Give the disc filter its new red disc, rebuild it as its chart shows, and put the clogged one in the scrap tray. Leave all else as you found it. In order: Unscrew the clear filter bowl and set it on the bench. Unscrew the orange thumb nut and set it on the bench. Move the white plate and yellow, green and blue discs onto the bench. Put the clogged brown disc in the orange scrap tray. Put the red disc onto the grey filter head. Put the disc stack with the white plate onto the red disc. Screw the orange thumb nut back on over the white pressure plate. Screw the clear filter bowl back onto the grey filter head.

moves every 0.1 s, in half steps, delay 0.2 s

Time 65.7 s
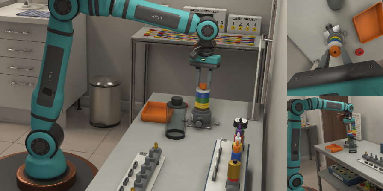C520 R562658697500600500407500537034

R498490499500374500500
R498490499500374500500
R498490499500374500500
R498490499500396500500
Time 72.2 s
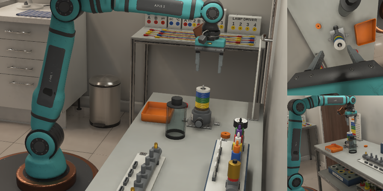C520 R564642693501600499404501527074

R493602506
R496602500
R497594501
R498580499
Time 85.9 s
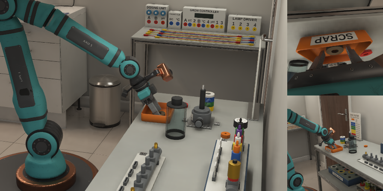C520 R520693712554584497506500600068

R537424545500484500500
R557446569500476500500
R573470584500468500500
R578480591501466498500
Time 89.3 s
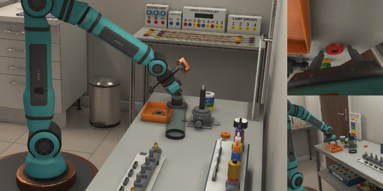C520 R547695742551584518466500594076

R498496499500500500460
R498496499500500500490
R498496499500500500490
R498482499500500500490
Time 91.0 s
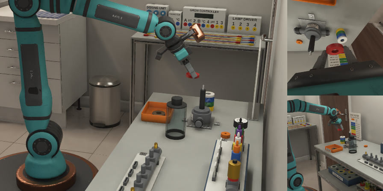C520 R555652719554584507488499599053

R529508414498524499500
R515532450498514499500
R504538480
R500524496
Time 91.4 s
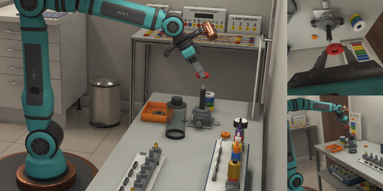C520 R562647700554584496508499600053

hold
hold
hold
R498514499
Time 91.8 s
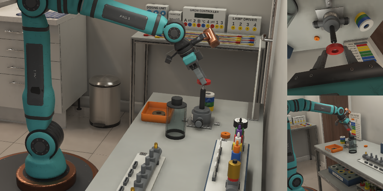C520 R563652697554584494510500599053

R498530499
R500536500
R499530502
R497524501
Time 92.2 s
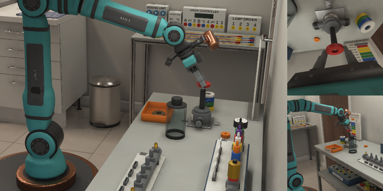C520 R563656697554584494510500599053

R497522501
hold
R498506499
hold
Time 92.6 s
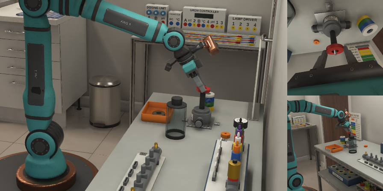C520 R563661697554584494510500600052

hold
hold
R498520499
R498542499
R500562500
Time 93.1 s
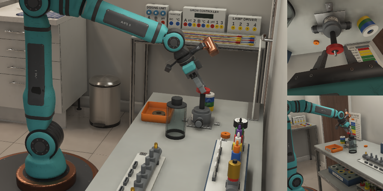C520 R563661697554584495510500600052

R500566500
R498560499
R498548499
R498536499
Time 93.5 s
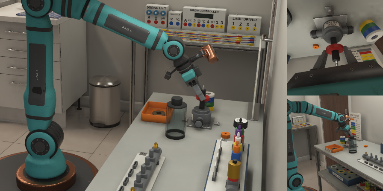C520 R563671697554584495510500600052

R498526499
R498514499
hold
hold
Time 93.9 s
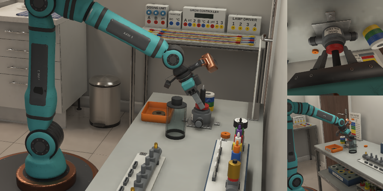C520 R563679697554584494510500600052

R498502499500500500524
hold
hold
hold
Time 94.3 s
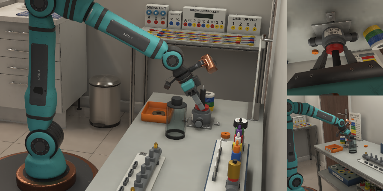C520 R563679697555584494510500600053

R497490501
R497468501
R498442499
R498410499
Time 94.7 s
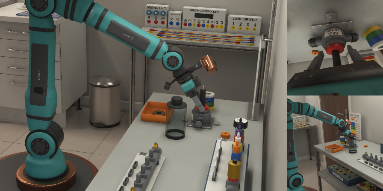C520 R563680697554584494510500600076

R500388500
R499378506501498503500
R502384516501494507500
R509424543500484520500
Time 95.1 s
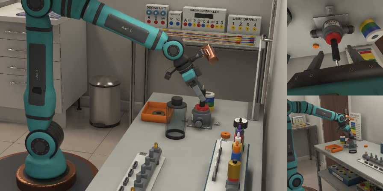C520 R563666697554584494510500600076

R519468572502472531500
R524504589500466541500
R526520596499462543500
R525524598494462543500
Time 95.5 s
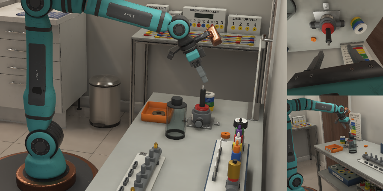C520 R564651704546589499501501600076

R525528598492462543500
R524538595491464542500
R521554588490468537500
R516568564493476527500
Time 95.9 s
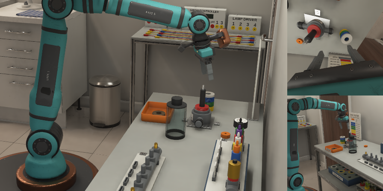C520 R570655721520598504478501598076

R507574538495484515500
R502562516499492508500
R498546506
R497524501
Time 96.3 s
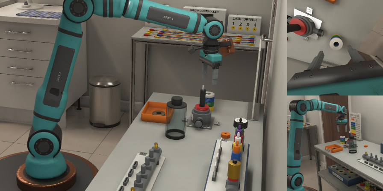C520 R573667733501600500462501593076

R498510499
hold
hold
hold
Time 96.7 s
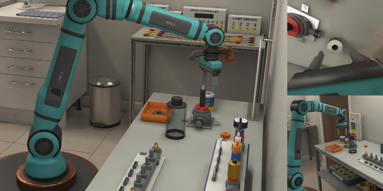C520 R573673734500600500461500592076

R498522499
R498546499
R498570499
R496576498
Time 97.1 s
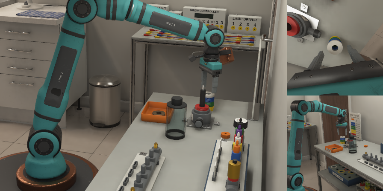C520 R573675734500600500461500592076

R496572498
R496562498
R498548499
R498534499
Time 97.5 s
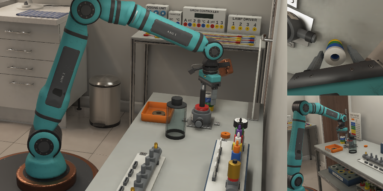C520 R573689734500600500461500592076

R498518499
hold
hold
hold
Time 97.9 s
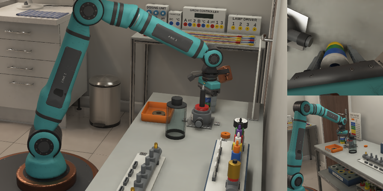C520 R573695734500600500461500592076

R498496499501500498460
R498498499501500498460
R498498499500500500460
R498498499500500500490
R498484499500500500490
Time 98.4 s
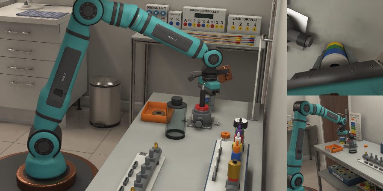C520 R573695734500600500461500592055

R498458499500500500490
R497424497500498500500
R495396491500494500500
R493382482500488500500
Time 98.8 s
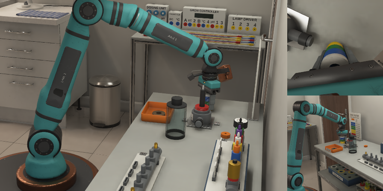C520 R573693734500600500461500592055

R490378472500482500500
R485380459500472500500
R482386446500462500500
R476396431500452500500
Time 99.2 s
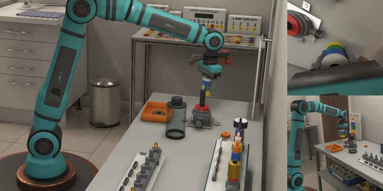C520 R572674731500600500455500589055

R472408418500442500500
R470420404500434500500
R467432396498426499500
R469456397497428501500
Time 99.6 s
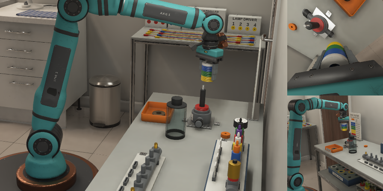C520 R569655720500600500432500573055

R469484406497434501500
R478516430499450502500
R486536461
R493538486500490500500
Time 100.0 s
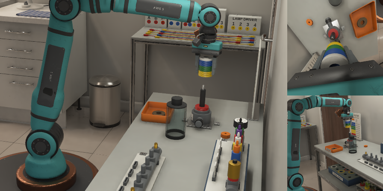C520 R564646702500600500407500536055

R496522498
hold
R498498499
hold
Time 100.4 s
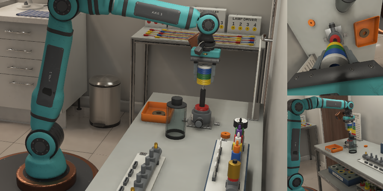C520 R562653697500600500403500525055

hold
R498514499
R497528501
R497534501
R497530501
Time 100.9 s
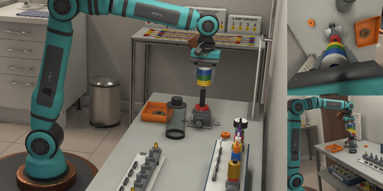C520 R562654697500600500403500525055

R498526499
R498528499
R498532499
R498540499
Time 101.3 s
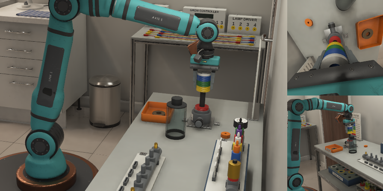C520 R562660697500600500403500525055

R498544499
R498544499
R498544499
R498540499
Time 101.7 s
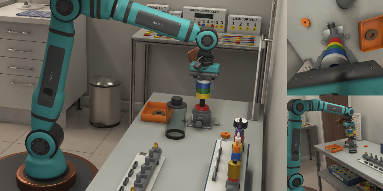C520 R562668697500600500403500525055

R498532499
R496524500
R497512501
hold
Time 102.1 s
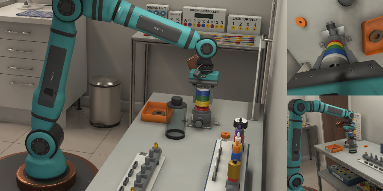C520 R562676697500600500403500525055

R498498499
hold
hold
R498498499500500500515
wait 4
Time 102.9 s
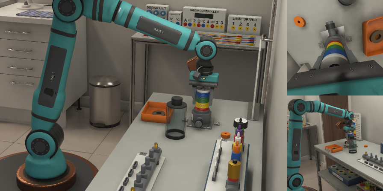C520 R562677697500600500403500525055

hold
R498484499
R498458499
R498424499
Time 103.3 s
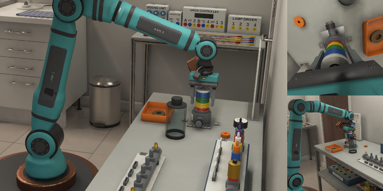C520 R562677697500600500403500525070

R496396498
R501386492
R510390478500506500500
R525424452500512500500
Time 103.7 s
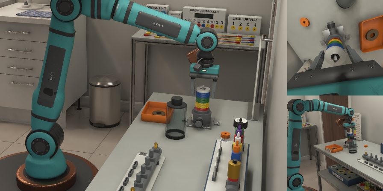C520 R562666697500600500403500525070

R542472424500520500500
R555516404500526500500
R560540397500528500500
R556554402498528499500
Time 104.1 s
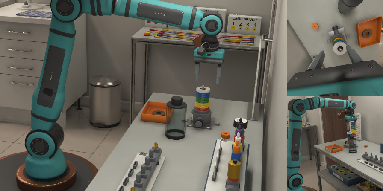C520 R566652690500600501405500531070

R548568410498526499500
R539586425498520499500
R532602442498516499500
R521606461498510499500
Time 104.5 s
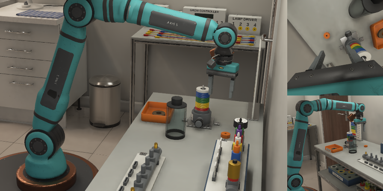C520 R577661673500600501412500547070

R512600477500506500500
R505578489
R500558496
R498534499
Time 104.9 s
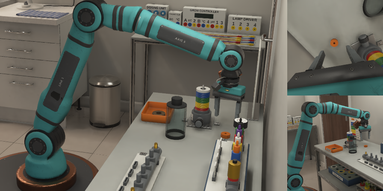C520 R582680664500600500416500554070

R497516501
hold
hold
hold
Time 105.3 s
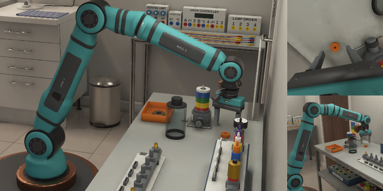C520 R582688664500600500416500554070

R498510499500492500486
R498522499498486499500
R498530499500484500500
R498528499500490500500
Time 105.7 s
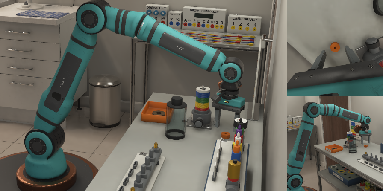C520 R582689664500600500414500552056

R498524499
R498520499
hold
hold
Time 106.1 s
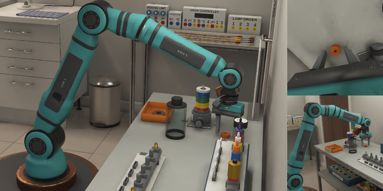C520 R582695664500600500412500547056

R497498501
hold
hold
R498498499500500500460
R498498499500500500460
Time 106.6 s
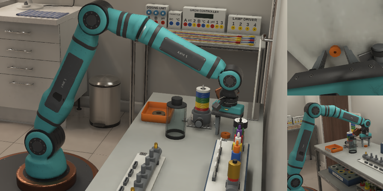C520 R582696664500600500412500547056

R498498499500500500460
R498498499500500500490
R498492499500500500490
R498472499501500498490
R497444501501498498500
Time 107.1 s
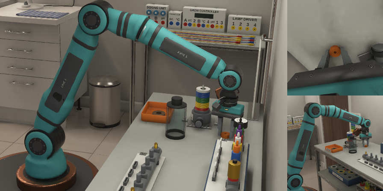C520 R582696664500600500412500547034

R497412503500496500500
R496392505500492500500
R493380510500486500500
R489378515500480500500
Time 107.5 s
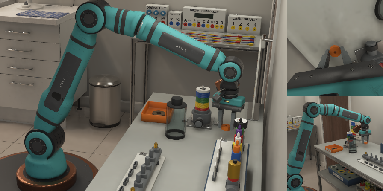C520 R582686664500600500411500545034

R484378521500468500500
R481380529500458500500
R474386541500440500500
R469394552500424500500
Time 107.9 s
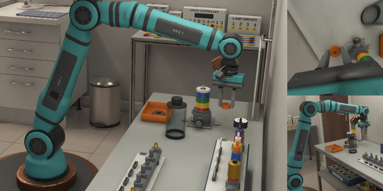C520 R580664667500600500405500531034

R462410562500408500500
R457428569500398500500
R455448572499394502500
R454466571499392502500
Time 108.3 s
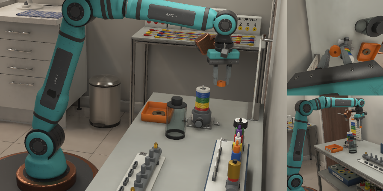C520 R574646676500600500402500482034

R455484574500390500500
R456500570500394500500
R461528559500412500500
R470556544500434500500
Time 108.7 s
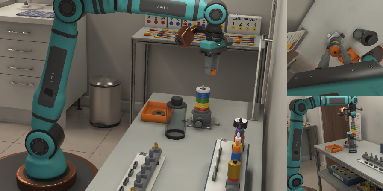C520 R567641690500600500435500424034

R483566525500462500500
R492558509500482500500
R497534503
hold
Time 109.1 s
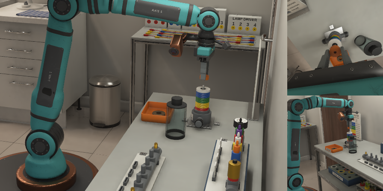C520 R562650697500600500468500405034

R498500499
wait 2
R498504499
R497512501
R497516501
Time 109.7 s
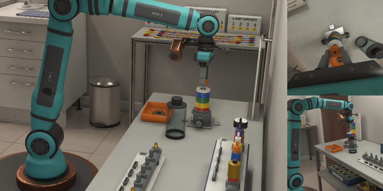C520 R562654697500600500469500405034

R496514498
R496514498
R498514499
hold
